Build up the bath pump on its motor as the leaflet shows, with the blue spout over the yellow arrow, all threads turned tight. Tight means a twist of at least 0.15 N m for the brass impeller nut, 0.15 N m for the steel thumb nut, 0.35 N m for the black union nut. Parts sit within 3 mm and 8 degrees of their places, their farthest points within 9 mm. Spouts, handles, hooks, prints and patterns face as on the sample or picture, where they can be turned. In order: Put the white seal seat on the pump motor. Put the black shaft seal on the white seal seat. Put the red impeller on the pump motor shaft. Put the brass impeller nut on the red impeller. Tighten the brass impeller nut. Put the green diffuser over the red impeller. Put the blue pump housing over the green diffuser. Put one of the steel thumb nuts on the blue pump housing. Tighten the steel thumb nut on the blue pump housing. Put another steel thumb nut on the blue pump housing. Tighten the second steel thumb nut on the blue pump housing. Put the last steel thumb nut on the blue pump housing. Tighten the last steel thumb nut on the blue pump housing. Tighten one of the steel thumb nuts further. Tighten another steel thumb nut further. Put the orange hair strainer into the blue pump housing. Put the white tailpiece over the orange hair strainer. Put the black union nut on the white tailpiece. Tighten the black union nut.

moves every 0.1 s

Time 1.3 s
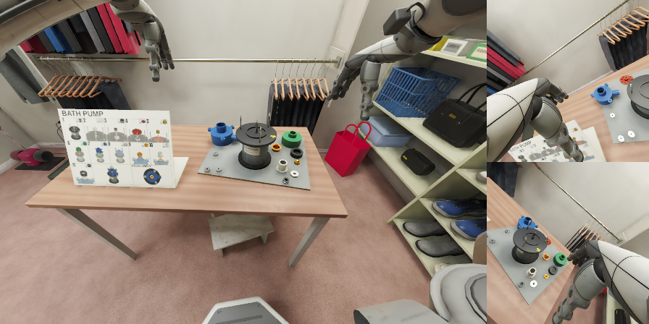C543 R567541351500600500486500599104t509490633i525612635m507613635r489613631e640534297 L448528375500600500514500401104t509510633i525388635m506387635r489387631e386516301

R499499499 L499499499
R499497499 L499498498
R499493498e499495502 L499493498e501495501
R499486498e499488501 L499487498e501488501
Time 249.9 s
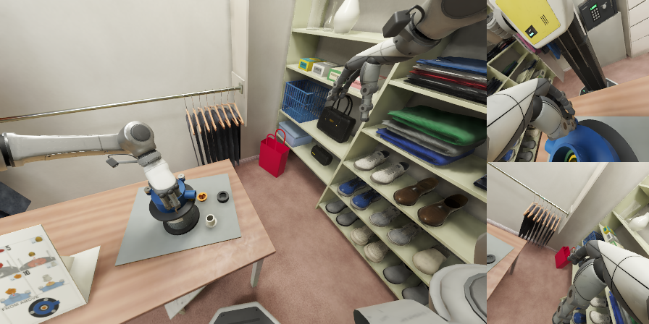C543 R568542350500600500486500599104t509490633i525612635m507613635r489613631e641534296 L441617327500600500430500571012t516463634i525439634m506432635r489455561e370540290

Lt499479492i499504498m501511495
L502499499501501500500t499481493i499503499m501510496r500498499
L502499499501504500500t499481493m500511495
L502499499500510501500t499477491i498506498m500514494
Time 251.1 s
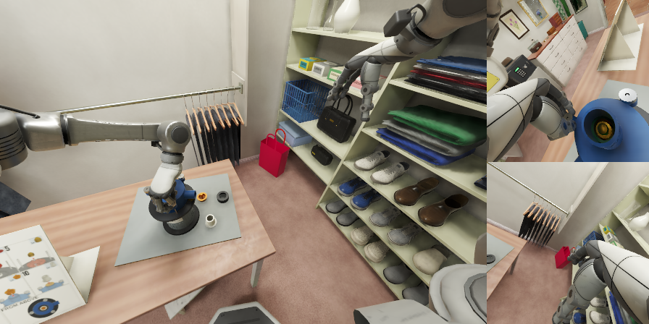C543 R568542350500600500486500599104t509490633i525612635m507613635r489613631e641534295 L441617328501600500530499595012t516464634i526439634m506432635r489453560e387538306

L502498496501512501500t499473489i498506498m500515494
L502499496500509501500t499473489i498505498
Lt499473489
Lt499474490
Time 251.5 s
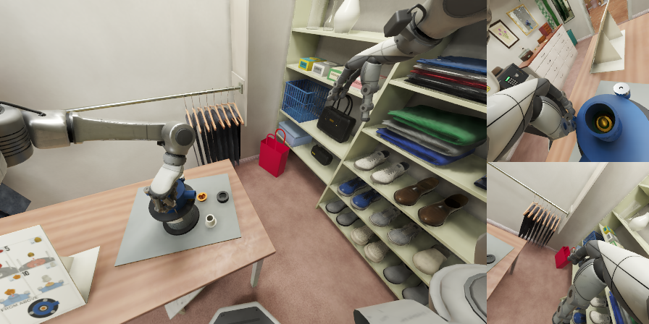C543 R568542350500600500486500599104t509490633i525612635m507613635r489613631e641534295 L441617328500600500540500592013t516464634i526438634m507432635r489453560e389537308

Lt498475490m499514494
Lt498475490i498505498
Lt498475490
L502499496500504501500t498474489m500515493
L502499496501509500500t499472488i498506498
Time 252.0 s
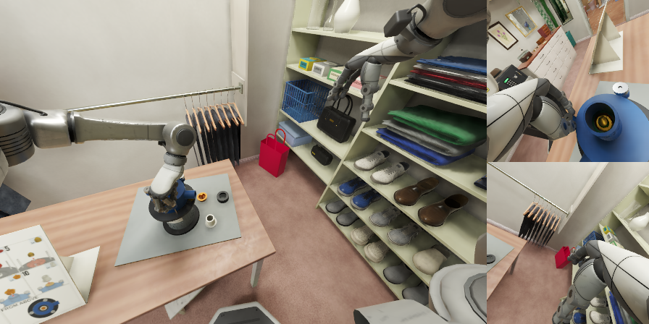C543 R568542350500600500486500599104t509490633i525612635m507613635r489613631e641534295 L441617328500600500543500590013t516464634i526438634m507432635r489453560e389537308

L502499496501520500500t499471488i498507498m500516493
L502498496501531500500t499469487i498508497m499517492
L502499496500540501500t499469486e520479509
L502499495500543501500t498471487i498507497m499516492e522473508
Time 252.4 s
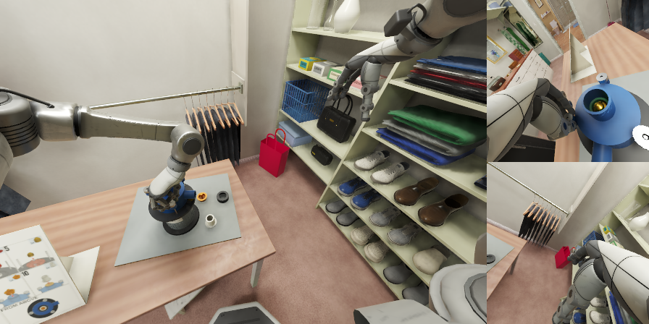C543 R568542350500600500486500599104t509490633i525612635m507613635r489613631e641534295 L441616328500600500578500562012t516464634i526439634m506432635r489453560e394533310

L502498495501540501500t498472488i498506498m500516493
L501498495501535500500t503471488i498509496m500514494
L500498494500526500500t503471487i497511495m500516493
L499499495500519500500t503470487m499517493
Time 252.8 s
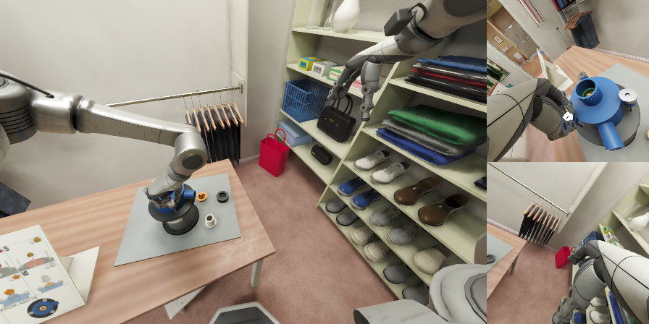C543 R567542350500600500486500599104t509490633i525612635m507613635r489613631e640534295 L442616328500600500597500525012t516463633i526438634m507431635r489453560e397526311

L499499495500513500500t503471488
L499498495500508500500t503470487
L499498494500504500500t503469486i497511495m500517492
Lt503470486
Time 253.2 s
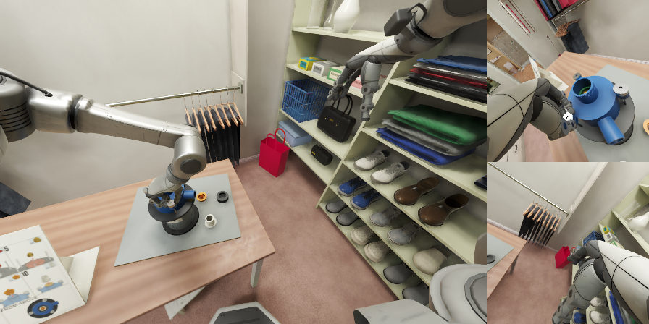C543 R567542350500600500486500599104t509490633i525612635m507613635r489613631e640534295 L442616328500600500599500511012t517462633i526437634m506431635r489453560e397525311

Lt503470487
L498498494501500500500t503470486i497513495m500518492
Lt503468486
Lt503468486
